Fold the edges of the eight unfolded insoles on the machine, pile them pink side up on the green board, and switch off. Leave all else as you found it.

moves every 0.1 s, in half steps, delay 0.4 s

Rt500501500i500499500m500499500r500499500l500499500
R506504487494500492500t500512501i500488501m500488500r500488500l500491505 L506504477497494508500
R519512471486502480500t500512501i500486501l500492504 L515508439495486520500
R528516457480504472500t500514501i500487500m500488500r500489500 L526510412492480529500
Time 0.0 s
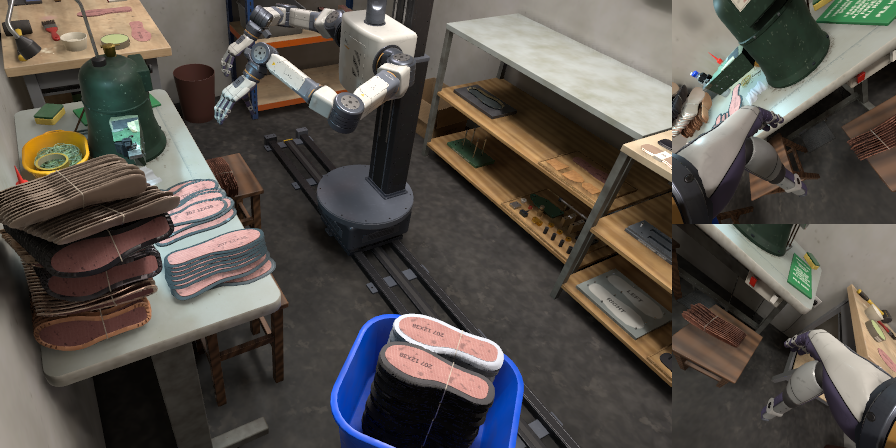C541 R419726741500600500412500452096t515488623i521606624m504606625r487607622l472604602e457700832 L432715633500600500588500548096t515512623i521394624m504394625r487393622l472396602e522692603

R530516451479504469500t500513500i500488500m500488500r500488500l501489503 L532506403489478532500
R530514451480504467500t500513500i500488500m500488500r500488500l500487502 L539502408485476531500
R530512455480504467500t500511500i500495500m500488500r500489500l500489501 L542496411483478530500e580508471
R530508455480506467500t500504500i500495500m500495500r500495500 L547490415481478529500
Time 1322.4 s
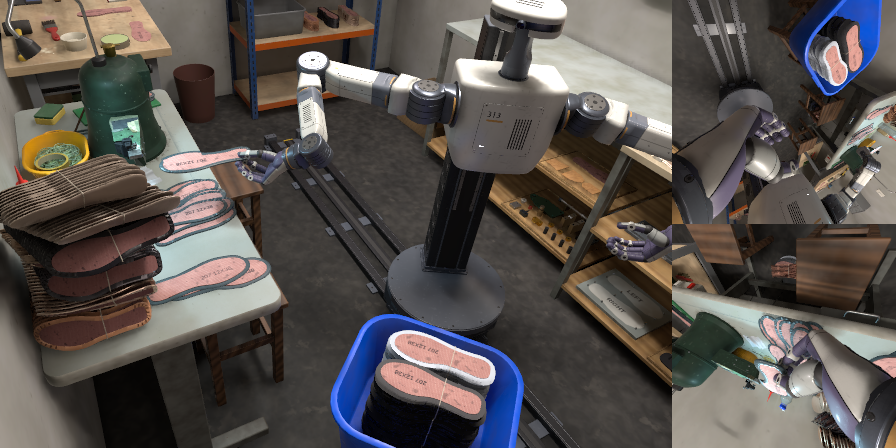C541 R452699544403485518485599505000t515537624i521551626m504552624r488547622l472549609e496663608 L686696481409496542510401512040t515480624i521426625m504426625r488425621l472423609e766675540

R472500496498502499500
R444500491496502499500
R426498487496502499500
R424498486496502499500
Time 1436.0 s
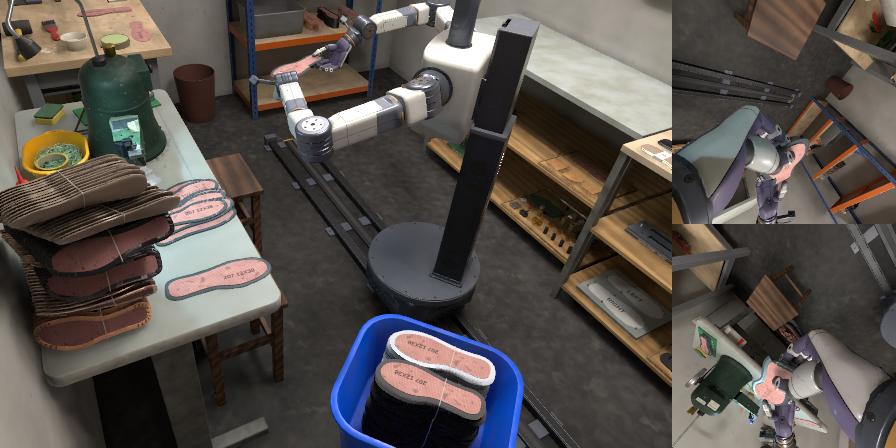C541 R494696711417498444490599511006t515533625i521555626m504554626r487554622l472559609e611665768 L466697669493488599512401489000t515466624i521451625m504452626r487453622l472451609e501679542

Rt501514495i499490496m500496498
Rt501515494
Ri499490496m501496498r501498499
hold
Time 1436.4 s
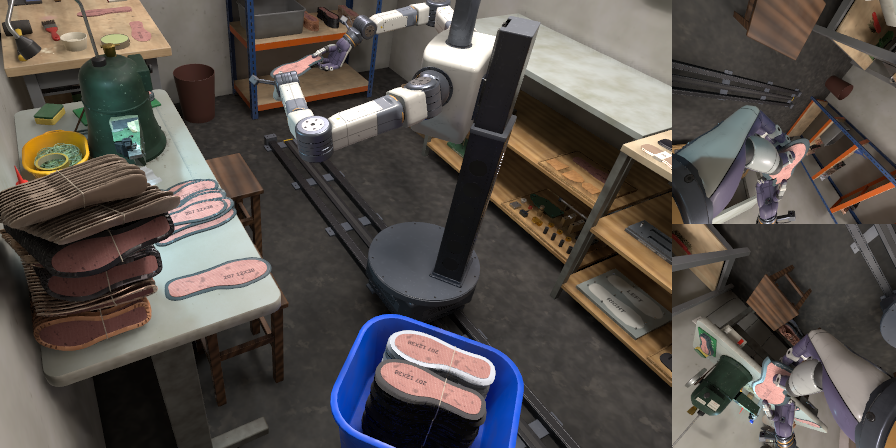C541 R494696711417498444490599511001t515536625i521552626m504551625r487550621l472552610e611665768 L466697669493488599512401489000t515466624i521451625m504452626r487453622l472451609e501679542

hold
hold
R500498500
hold
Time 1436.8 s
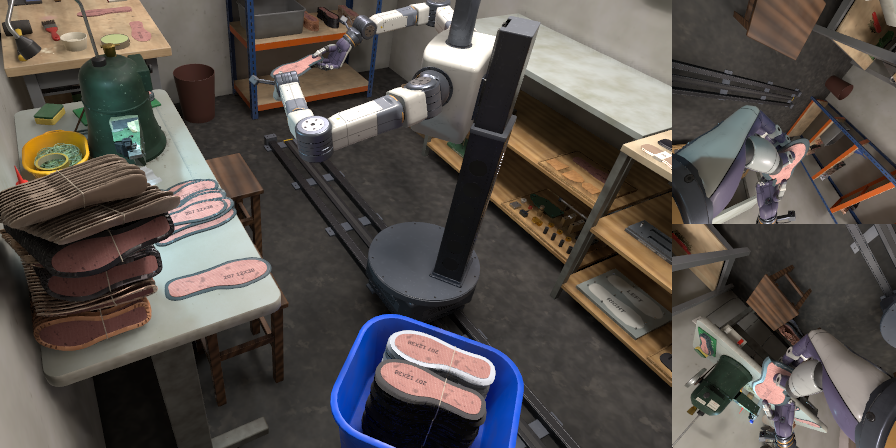C541 R494696711417498444490599511000t515537624i521551626m504550625r487548621l472549609e611665768 L466697669493488599512401489000t515466624i521451625m504452626r487453622l472451609e501679542

hold
hold
hold
Lt500491497i500503499m501504498
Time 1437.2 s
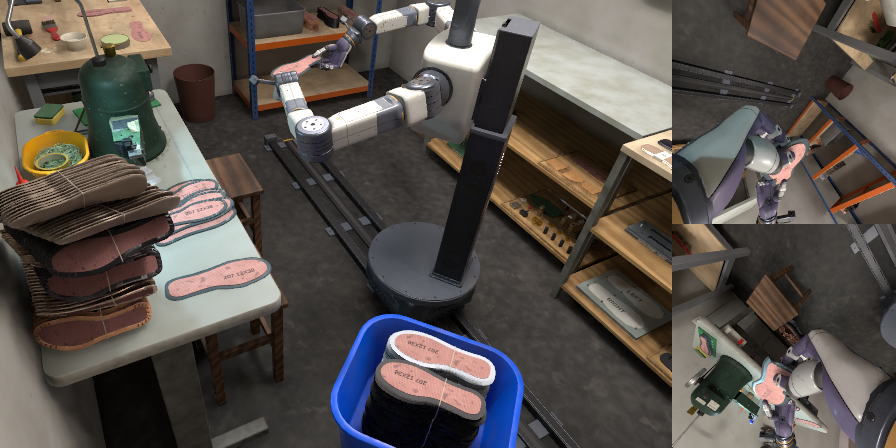C541 R494696711417498444490599511000t515536624i521551626m505550625r488548621l472549609e611665768 L466697669493488599512401489000t515466624i521451625m504452626r487453622l472451609e501679542

Lt500498500i500501500m500501500
Lt500502500i500499500m500498500r500498500l500498500
Lt500503500i500496500m500496500r500496500l500496500
Lt500505499i500491500m500491499r500491500l500493500
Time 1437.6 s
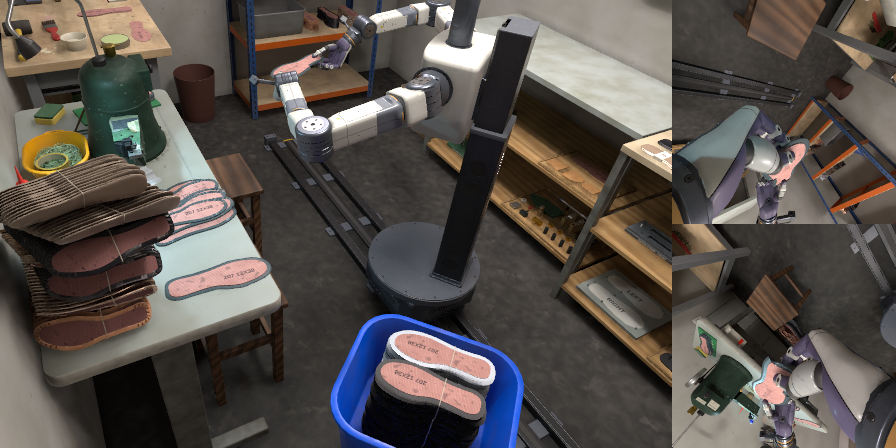C541 R494696711417498444490599511000t515536624i521551626m505550625r488548621l472549609e611665768 L466697669493488599512401489000t515466624i521451625m504452626r487453622l472451609e501679542

Lt500518499i501474499m500478500r499477500l500476500
Lt500520499i500473499m500475500r500474500l499476500
Lt500511500i500483500m500482500l500483500
Lt500501500i500492500m500491499r501491500l501490499
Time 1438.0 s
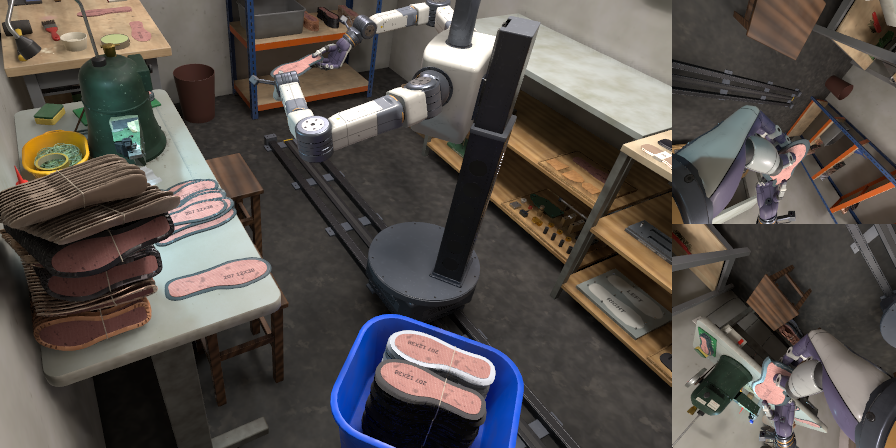C541 R494696711417498444490599511000t515536624i521551626m505550625r488548621l472549609e611665768 L466697669493488599512401488003t515469625i521451625m504450626r487451622l473449609e501679542

Li500498500
Lm500499500
hold
hold
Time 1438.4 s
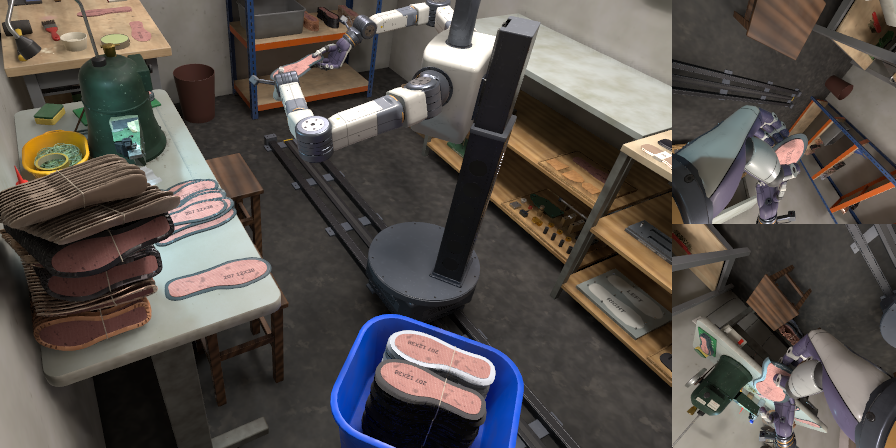C541 R494696711417498444490599511000t515536624i521551626m505550625r488548621l472549609e611665768 L466697669493488599512401488048t515486624i521424625m504424626r487424622l472424610e501679542

hold
L501500492
L503504467
R501500498 L504508440
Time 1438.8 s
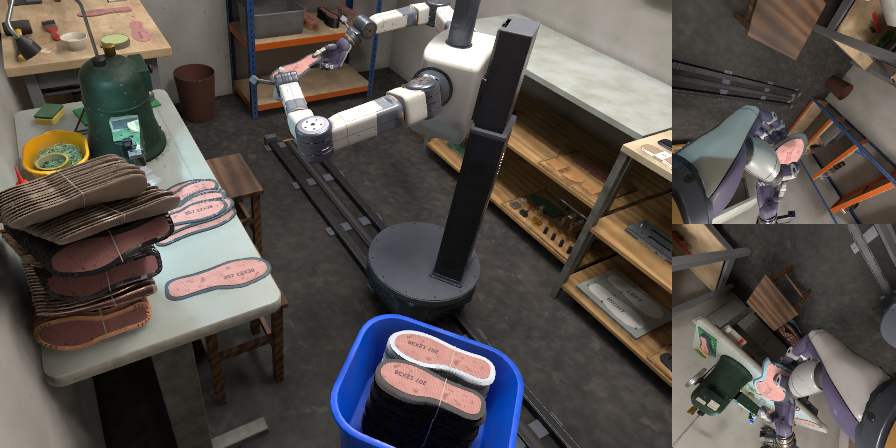C541 R494696711417498444490599511000t515536624i521551626m505550625r488548621l472549609e611665768 L466697669493488599512401488047t515484624i521422625m504422625r488422622l473419609e501679542

L507510426
R500500494500494500500 L505508424500502500500
R500500483500482500500 L507508426500504500500
R499500468500468500500 L507508431498510499500
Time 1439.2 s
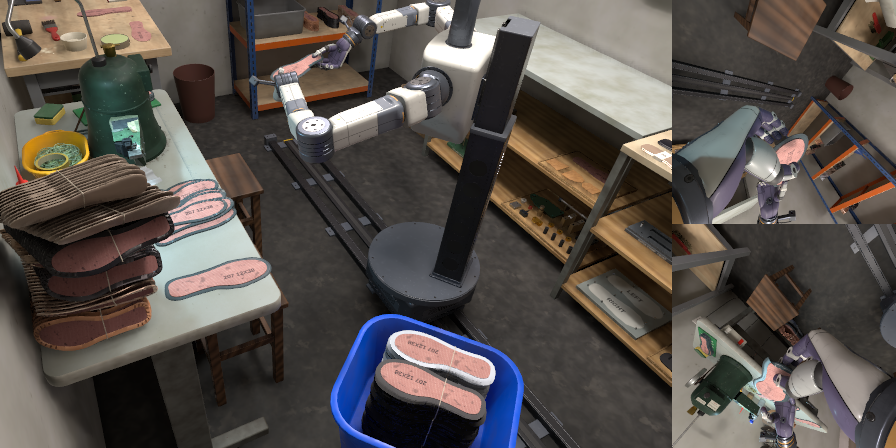C541 R494696711417498444490599511000t515536624i521551626m505550625r488548621l472549609e611665768 L466697667493488599512401489047t515484624i521422625m504422625r488422622l473419609e502679540

R499500460500462500500 L510506434497522501500
R501500460498460499500t502515495i499491497m500497499 L514502441496536505500
R506500466498460499500 L524500455497548508500
R509500467500460500500 L535498472497554508500
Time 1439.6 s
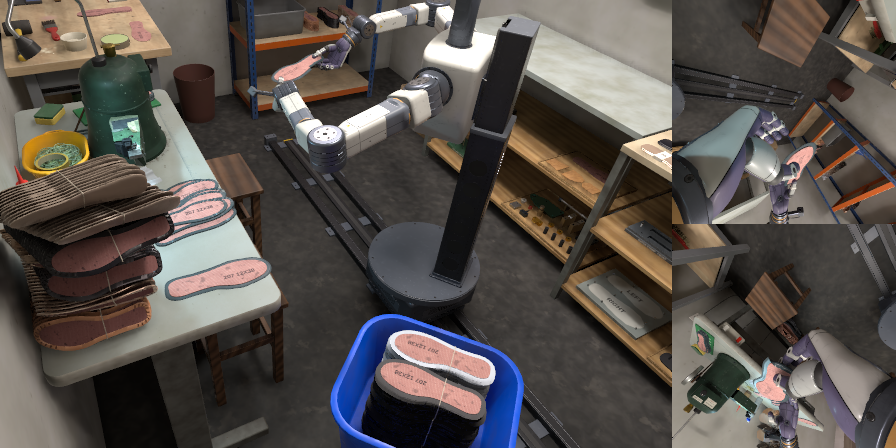C541 R494696709422498438490599511000t515536624i521551626m505550625r488548621l472549609e609666767 L468699650495488599512401489047t515484624i521422625m504422625r488422622l473419609e512677525

R511498470500460500500 L546496490499558508500
R514498471500460500500 L553496506499558508500e472508531
R517500476500460500500 L559498525499558508500
R519500481500460500500 L568498543499556508500
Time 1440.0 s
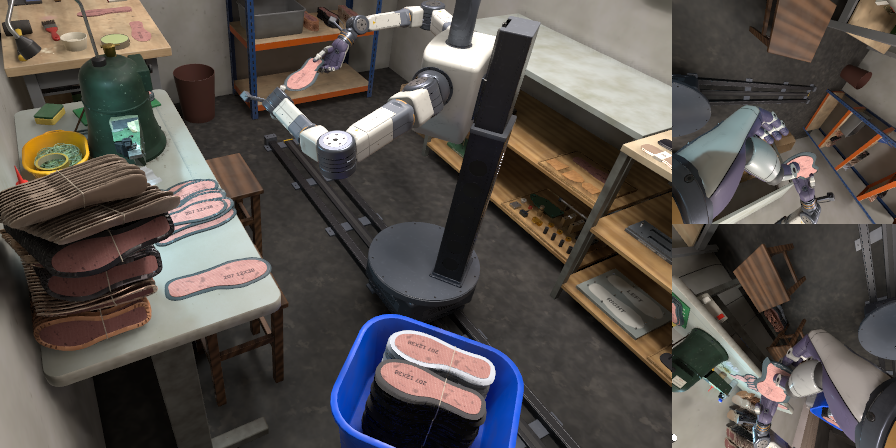C541 R495696701439498421488599507000t516536624i521551626m504550625r488548621l472549609e605669766 L471700640515490598512401488047t515484624i521422625m504422625r488422622l473419609e515677522

R520500486500462500500e472508490 L574498560499556508500
R521500488500462500500e472502490 L569498562500550506500
R525500490500460500500 L542498542501532504500
R523498493498464499500 L516500516
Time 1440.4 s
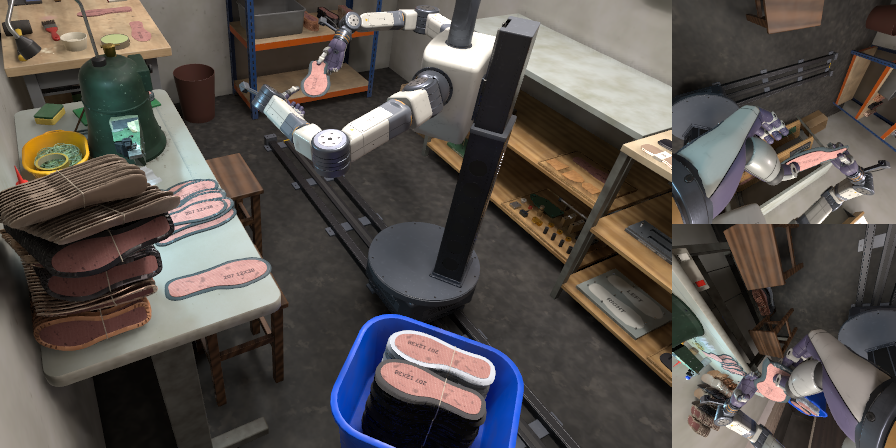C541 R499696695463499407487599504000t516536624i520551626m504550625r488548621l472549609e600673765 L483699640552493585512402484047t515484624i521422625m504422625r488422622l473419609e511679527

R515498495498478499500
R505498498500492500500
hold
hold
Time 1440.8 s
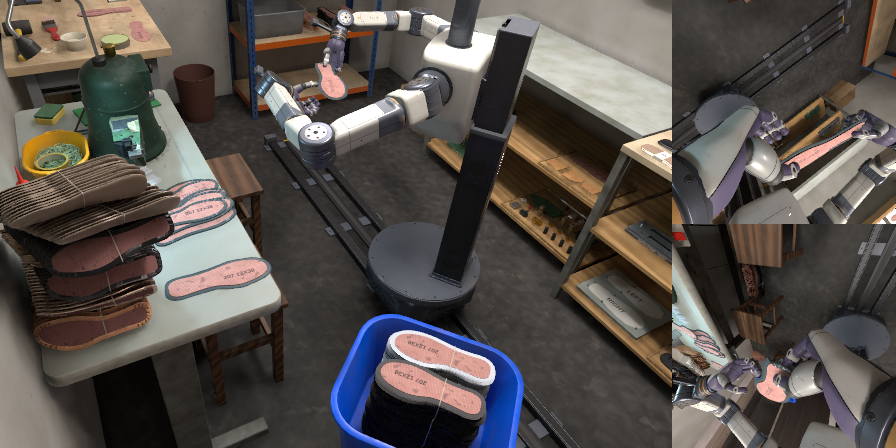C541 R505696692492499400486599500000t516536624i520551626m504550625r488548621l472549609e593674762 L497699650577496563510402481047t515484624i521422625m504422625r488422622l473419609e502683541

hold
hold
hold
R499502497
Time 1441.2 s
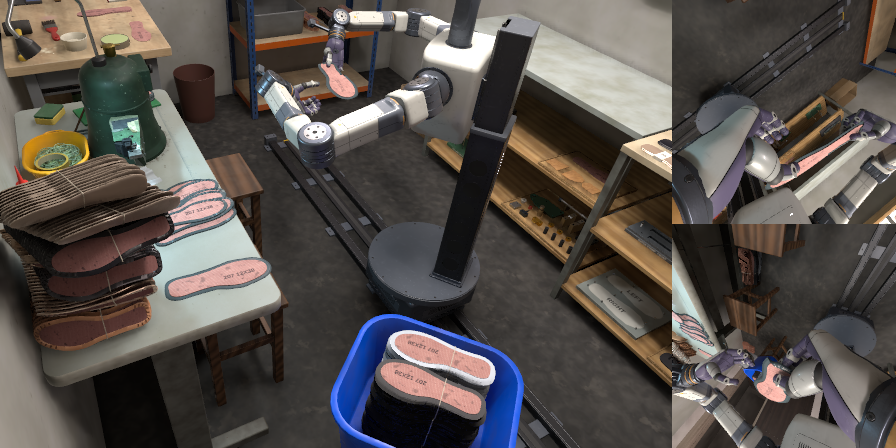C541 R507695692498498400486599499000t516536624i520551626m504550625r488548621l472549609e592674762 L497699650577496563510402481047t515484624i521422625m504422625r488422622l473419609e502683541

hold
hold
hold
hold
